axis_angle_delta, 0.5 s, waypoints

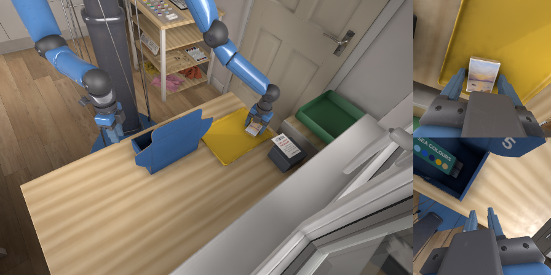R 438 -64 152, 17 5 -98, 85 -51 12, 25. L 466 552 24, 0 0 -100, -85 -53 0, 72. Base. Camera 977 -39 834, -51 33 -79, 38 91 14

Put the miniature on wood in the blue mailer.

right position: 0.0 0.0 0.0
left position: 0.0 0.0 -0.5; rotation: 0.52 -0.82 0.25 0.1; gripper: 6.8
base: 0.0 0.0 0.0
